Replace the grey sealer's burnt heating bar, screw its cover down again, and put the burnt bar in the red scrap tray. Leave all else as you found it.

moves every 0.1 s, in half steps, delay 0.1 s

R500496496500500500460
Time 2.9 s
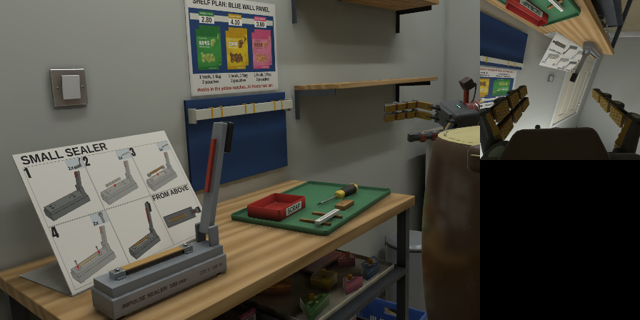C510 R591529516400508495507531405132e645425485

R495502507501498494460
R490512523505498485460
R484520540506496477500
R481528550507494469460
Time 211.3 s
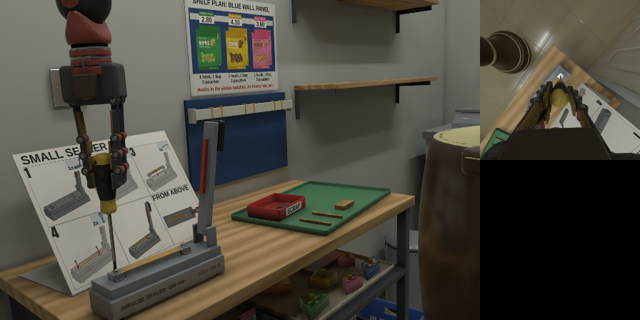C510 R441533433500600500400500494031e527404414

R504502500500482500500
R504502498502542500500
R502502496502588500500
R502500496502610500500
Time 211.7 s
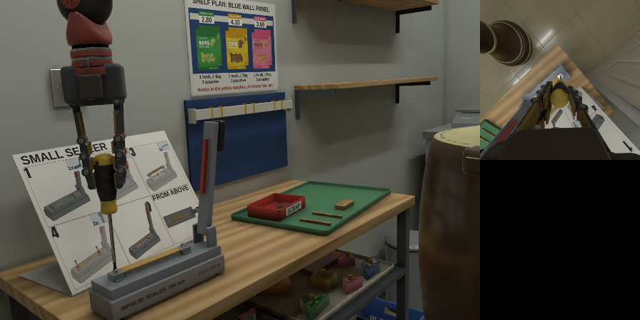C510 R441533433500600500400500496031e527404414

R500500498502614500500
R500500498500614500500
R500500500500614500500
R502500500502614500500
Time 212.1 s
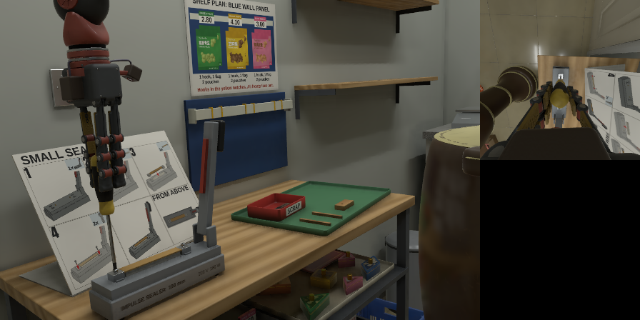C510 R440533433501600500429500571031e526405414

R502500500502616502500
R502500500502616502500
R502500502502614500500
R500500502502614500500
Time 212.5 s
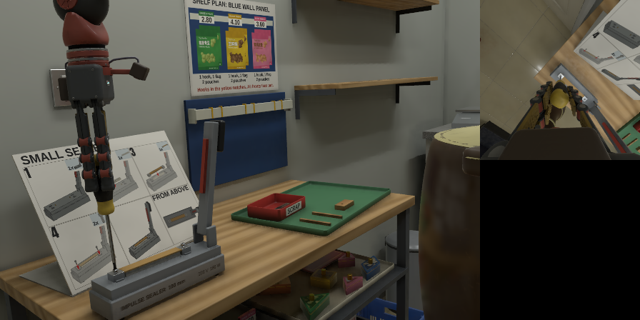C510 R440533433500600500505500600031e526405414

R502500504502614500500
R504500504502614500500
R504500504502614500500
R506500501504614500500
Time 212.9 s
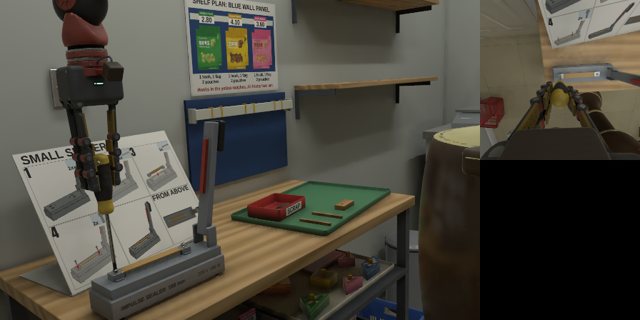C510 R440533434500600499577500564031e526405414

R506500501504614500500
R506500501502614500500
R506500501502614500500
R508500499502614500500
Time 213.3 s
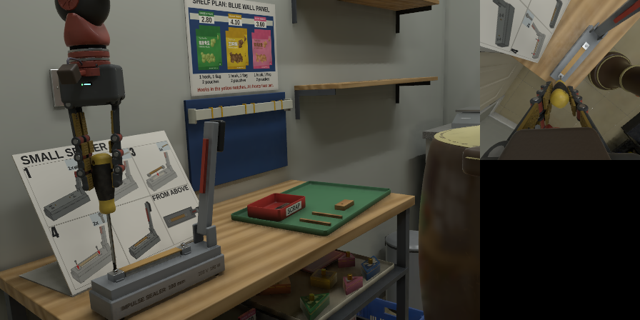C510 R440533434500600500599500486031e526405415

R508500499502614500500
R508500499502614500500
R508500497502614498500
R508500497502616498500
